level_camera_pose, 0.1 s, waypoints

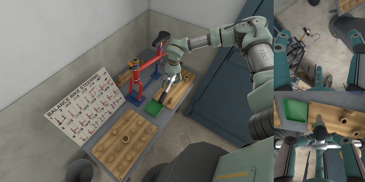R 186 689 549, 4 100 -2, 85 -2 53, 29, tips 0 -19 144, 17 10 144, -25 14 146. L -305 303 -156, 0 100 0, 57 0 82, 142, tips 0 82 147, 71 -41 147, -71 -41 147. Base. Camera 897, -3 82 57, 100 3 0
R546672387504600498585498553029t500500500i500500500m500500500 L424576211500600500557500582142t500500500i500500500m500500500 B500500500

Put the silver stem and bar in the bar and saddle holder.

R549674390502600499586499551014t498525485i465489476m545476462 B499500500
